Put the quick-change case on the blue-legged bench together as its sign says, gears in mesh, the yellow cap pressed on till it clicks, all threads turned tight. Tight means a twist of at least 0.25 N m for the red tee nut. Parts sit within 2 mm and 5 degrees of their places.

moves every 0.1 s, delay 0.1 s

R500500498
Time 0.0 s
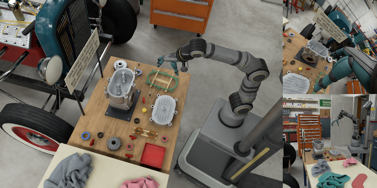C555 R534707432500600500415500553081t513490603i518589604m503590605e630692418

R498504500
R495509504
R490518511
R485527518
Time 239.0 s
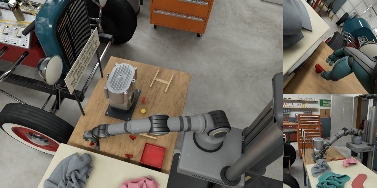C555 R432809384501600500407501537028t512519605i520559605m505559605e526719365

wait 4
R502499502
hold
hold
hold
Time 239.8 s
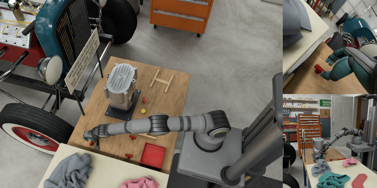C555 R432809385500600500407500537028t512519605i520559605m505559605e526719365

hold
R503507500
R503515500
R504521500
R504521500t500503500i500497500m500497500
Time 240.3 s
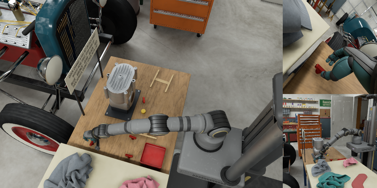C555 R432811385500600500407500537028t512519605i520559605m505559605e525721365

R504515500t500506500i500495500m500495500
Ri500495500m500494500
Rt500505500i500495500m500494500
Rt500504500i500495500m500494500
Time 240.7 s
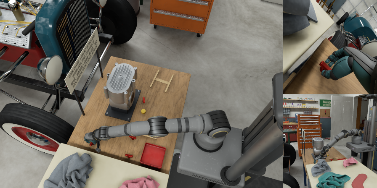C555 R432816385500600500407500537019t513524605i520555605m505555606e525726366

Rt500504500i500495500m500494500
Rt500505500i500495500
Rt500505500i500496500
Rt500504498i500498499m500498498
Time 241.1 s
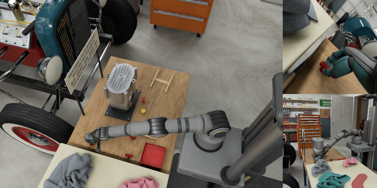C555 R432817385500600500407500537010t513527605i520550606m505549606e525726366

Rt501509496i499497498m500496497
Rt501512495i499495497m500494496
Ri499495498m500494498
hold
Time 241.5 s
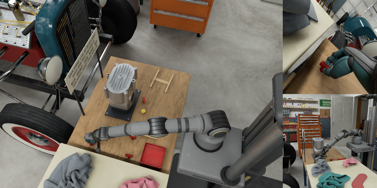C555 R432817385500600500407500537008t513529604i520550605m506549605e525726366

R503493500
R504484501t501510497m499494497
R506470503
R510459508
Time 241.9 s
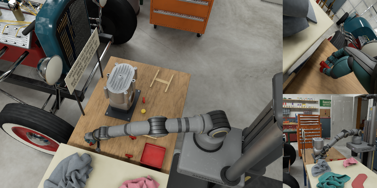C555 R432815385500600500407500537008t513529604i520550605m506549605e525724366

R517449514500501500500
R524444520
R529441521500502500500
R531440520500503500500
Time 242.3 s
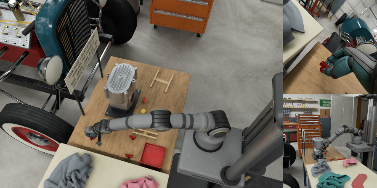C555 R436800388500600500407500538008t513529604i520549605m505548605e528708366

R531439520500503500500
R532438520500504500500
R533439522500504499500
R534441524500505499500
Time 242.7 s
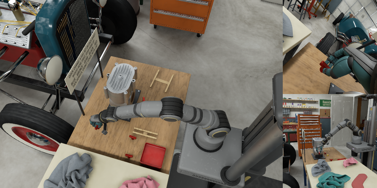C555 R445779395499600500409499541008t513529604i520549605m505548605e537690368

R536445528500505499500
R538449531500505499500
R541453535500506500500
R542458539501506500500
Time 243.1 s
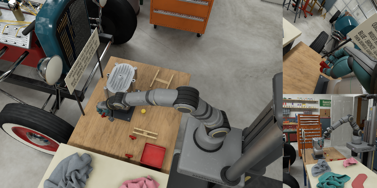C555 R456760404499600500411500546008t513529604i520549605m505548605e550677371

R544464543501507500500
R545471545500507499500
R543479545500507499500
R539487542500506499500
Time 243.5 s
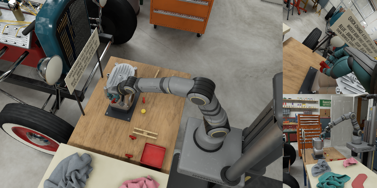C555 R470747418499600500415499552008t513529604i520549605m505548605e563669375

R530495533500505500500
R522501523500504500500
R513503513
hold
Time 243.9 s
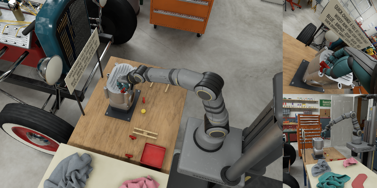C555 R480744430499600500418500557008t513529604i520549605m505548605e568667378

hold
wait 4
R502501499
hold
hold
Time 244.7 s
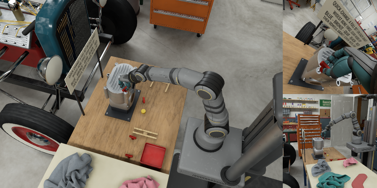C555 R482745432500600500419500558008t513529604i520549605m505548605e569667378

R502500499
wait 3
R501501500501500501500
R500503501502500502500
R500506501
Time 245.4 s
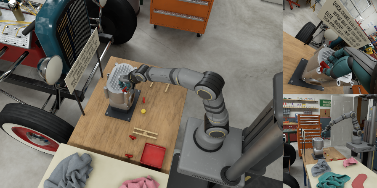C555 R482745431499600500419499558008t513529604i520549605m505548605e569667378

R501508500
R502509500
R502508500
R502506500
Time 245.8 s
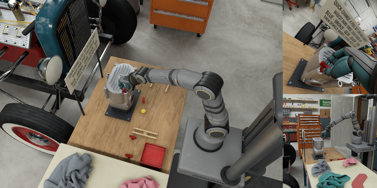C555 R481748432498600502419497558008t513529604i520549605m505548605e568667378

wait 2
R501500500t500508498i499496499m500497499
R500499500t500503500i500499500m500499500
R498500501501500501500t500499500i500501500m500501500
R496500502t500501500m500500499
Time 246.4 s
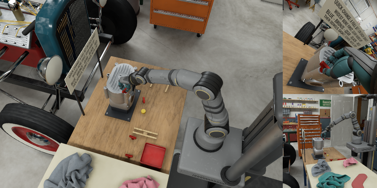C555 R481748432498600502419498558009t513527605i520549605m505549605e567668378

R495501503501500502500t500500499m500501500
R494501503t501503499m500500501
R492502502501500502500t501502499i500503500m500503500
R490502501m500504500
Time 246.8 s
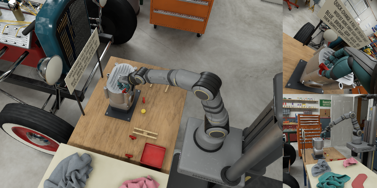C555 R479748432497600502419496558016t512521605i520550605m505549605e566668379

R487502501t502500499i500509501m500510500
R485502500501500502500t502497498i500513500m500515500
R484503500t504493498i500518500m500518500
R484502501t503489498i500519500m500519500e476513500
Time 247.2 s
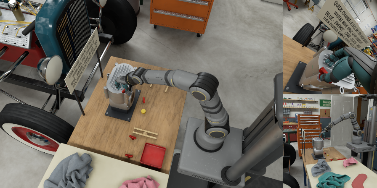C555 R475749433496600503419495558040t512508605i520561605m505561605e562670379

R485502506501500501500t502488499i500515500m500515500
R486502511t501490499
R490502516
R496502519t499499500
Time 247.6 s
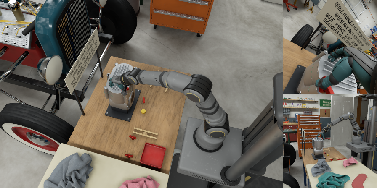C555 R470749434495600504419494558069t515495603i520577605m505577605e558672379

R504501519t498502501
R511501518t496504501
R516501513t494505501
R520501509t493505501
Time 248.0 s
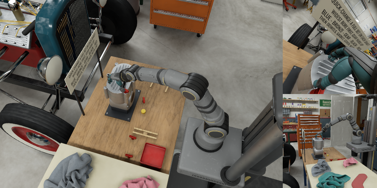C555 R469750440495600504419493558070t519496604i520578605m505578605e557673383

R522501502t491503501
R522501496t492500500
R518501489t494497499
R513501485
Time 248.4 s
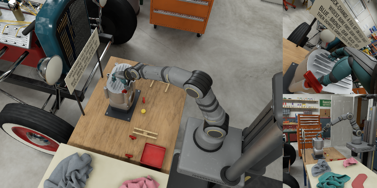C555 R475750442494600504419493558063t511503605i520578605m505578605e561671383

R507501483t500495499
R502500483t502495499
R496501483t504495500
R491500485t505496500
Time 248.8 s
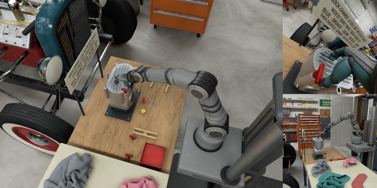C555 R478750437494600504419493558065t507501604i520578605m505578605e564669380

R487501489t506497500
R485500495t507499500
R484501501t507501501
R485500506t507502501
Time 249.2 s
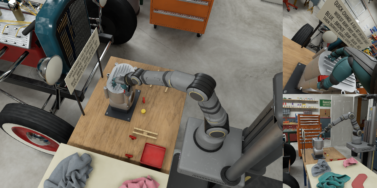C555 R474750433495600504419493558070t509496603i520578605m505578605e561670378

R489501512t505504501
R494500516t503506501
R500500518t500507501
R505500517t498507501
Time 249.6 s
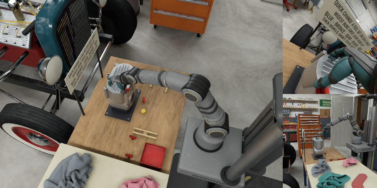C555 R469750437495600504419493558071t518495604i520578605m505578605e557673381

R511500515t496507501
R516500512t495506501
R519500507t493504500
R521501501t492501500
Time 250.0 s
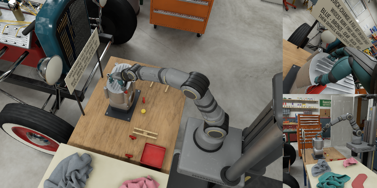C555 R471750441494600504419493558064t519502605i520578605m505578605e558673383

R519501495t492498499
R517502489t494495499
R512501485t497493499
R506501482t499492499
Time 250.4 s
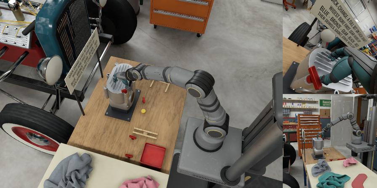C555 R476750441494600504419493558059t510506605i520578605m505578605e562670382

R500501482t502492499
R494501483t503492500
R489501487t505494500
R486500491t506496500
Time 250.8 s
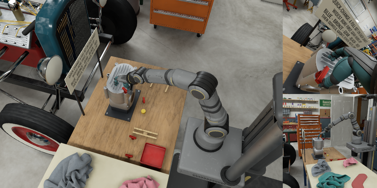C555 R477750435494600504419493558067t507499604i520578605m505578605e563669380

R484500497t507500500
R485500503t507502501
R487500509t506504501
R491501513t505505501
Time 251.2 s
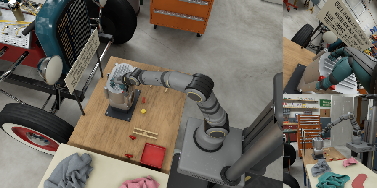C555 R472750433495600504419493558072t512493603i520578605m505578605e560671379

R496501517t502507501
R501501517t500508501
R508500517t498508501
R513500514t496507501
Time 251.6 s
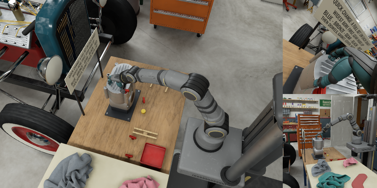C555 R469750438495600504419493558070t518496604i520578605m505578605e557673382

R518500510t494505501
R520501505t493503500
R520501499t492500500
R519501493t493497499
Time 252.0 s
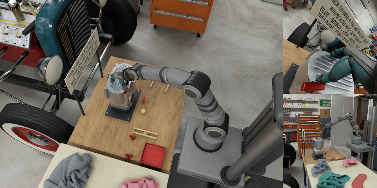C555 R473750442494600504419493558061t517505605i520578605m505578605e559672383

R515501488t495494499
R511501484t497492499
R504501482t500491499
R498501481t502492499
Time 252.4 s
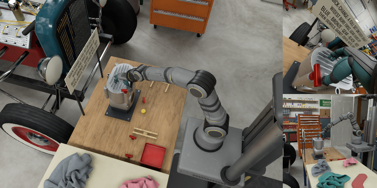C555 R477750438494600504419493558062t508504605i520578605m505578605e563670381

R492501484t504493499
R488501487t505495500
R486501493t506497500
R484501498t507500501
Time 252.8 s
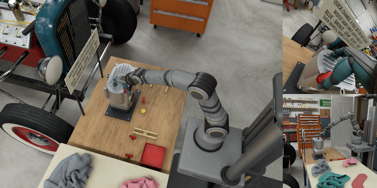C555 R475750434494600504419493558070t507496603i520578605m505578605e562670379

R486501505t507503501
R488501510t506504501
R493500515t504506501
R497500516t502507501
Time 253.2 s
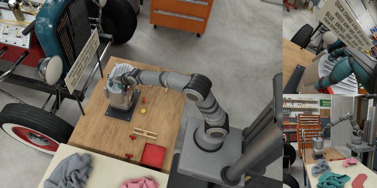C555 R470751435495600504419493558072t515493604i520578605m505578605e558672380

R501500513t499507501
Rt497507501
Rt495506501
Rt494505501
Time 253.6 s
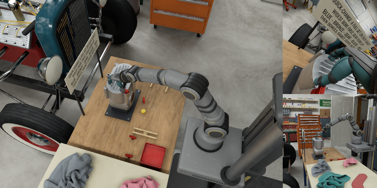C555 R469751438495600504419493558067t518498604i520578605m505578605e557673382

Rt494504500
Rt494503500
Rt494501500
hold
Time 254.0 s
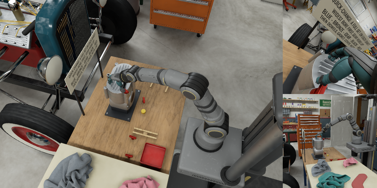C555 R469751439495600504419493558063t515503605i520578605m505578605e557673382

Rt495499500
R505500504t496498499
R508500508
R513500510t496497499
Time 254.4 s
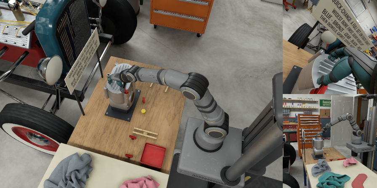C555 R469751439495600504419493558063t513503605i520578605m505578605e557673383

R517500508t496496499
R519501503
R520501497t497495499
R518501492
